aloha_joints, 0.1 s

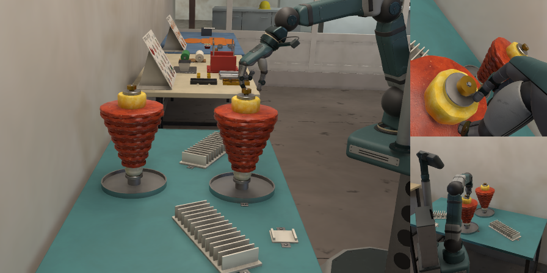R joints -64 12 90 41 0, 298 523 337, 0 0 -100, 44 90 0, 21, tips 15 20 124, 16 70 125, 6 43 74. Torso joints 474. Base. Camera -695 1650 665, 69 -65 -31, -68 -73 2
[-1.118, 0.206, 1.573, 0.717, 0.003, 0.22, 0.015, 0.020, 0.124, 0.016, 0.070, 0.125, 0.006, 0.043, 0.074, 0.474, 0.000, 0.000, 0.000]

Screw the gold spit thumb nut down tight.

[-1.138, 0.267, 1.492, 0.736, -0.002, 0.23, 0.015, 0.020, 0.124, 0.015, 0.073, 0.125, 0.006, 0.044, 0.074, 0.474, 0.000, 0.000, -0.001]
